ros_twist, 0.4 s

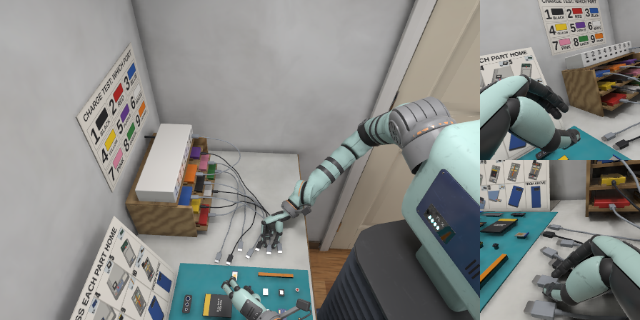R 321 -259 11, 26 72 -64, 94 -35 0, 3, tips 13 28 105, 13 51 106, 5 37 56. L 450 -99 142, 3 -72 -69, -78 42 -47, 26, tips 13 -20 104, 18 -58 105, 4 -58 105. Base. Camera 509 192 875, -14 -69 -71, -98 19 0

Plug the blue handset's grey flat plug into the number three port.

right_twist: {linear: {x: 0.001, y: -0.002, z: 0.072}, angular: {x: -0.02, y: 0.01, z: -0.13}}
right_gripper: {position: 0.000}
right_thumb: {thumb_x: 0.000, thumb_y: -0.009, thumb_z: 0.005}
right_index: {index_x: -0.001, index_y: 0.008, index_z: 0.003}
right_middle: {middle_x: 0.000, middle_y: 0.000, middle_z: 0.003}
left_twist: {linear: {x: 0.001, y: 0.000, z: -0.001}, angular: {x: 0.00, y: 0.00, z: 0.00}}
left_gripper: {position: 0.026}
left_thumb: {thumb_x: 0.000, thumb_y: 0.000, thumb_z: 0.000}
left_index: {index_x: 0.000, index_y: 0.000, index_z: 0.000}
left_middle: {middle_x: 0.000, middle_y: 0.000, middle_z: 0.000}
cmd_vel: {linear: {x: 0.000, y: 0.000}, angular: {z: 0.000}}
